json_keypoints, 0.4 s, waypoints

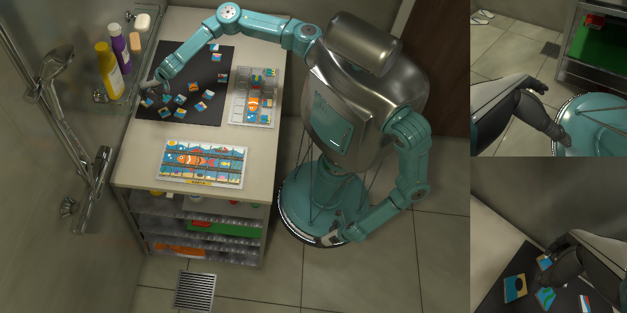R 574 -565 871, 0 0 -100, 66 -75 0, 45, tips 15 17 125, 21 77 126, 4 76 125. L 213 190 472, -42 -51 -75, -87 -3 50, 96, tips 15 12 123, 21 -106 124, 4 -106 125. Base. Camera 954 572 2219, -31 -44 -84, -82 57 0
{"right": {"points": [574.5, -565.3, 991.1, 553.0, -540.6, 871.2, 595.6, -589.2, 871.0], "thumb": [15.0, 16.9, 124.6], "index": [20.8, 76.9, 125.8], "middle": [3.7, 76.2, 125.4]}, "left": {"points": [262.7, 251.4, 562.1, 162.7, 187.8, 501.1, 263.1, 191.4, 443.1], "thumb": [15.2, 12.0, 123.1], "index": [21.2, -105.6, 124.2], "middle": [4.1, -106.2, 125.3]}, "base": [0.0, 0.0, 0.000]}

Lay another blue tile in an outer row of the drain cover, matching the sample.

{"right": {"points": [586.5, -597.5, 975.1, 573.0, -567.7, 855.3, 598.5, -627.0, 855.0], "thumb": [15.2, 17.1, 124.6], "middle": [3.7, 75.0, 125.5]}, "left": {"points": [262.3, 251.8, 561.3, 162.2, 188.2, 500.4, 262.6, 191.8, 442.3]}, "base": [-0.3, -0.3, 0.000]}
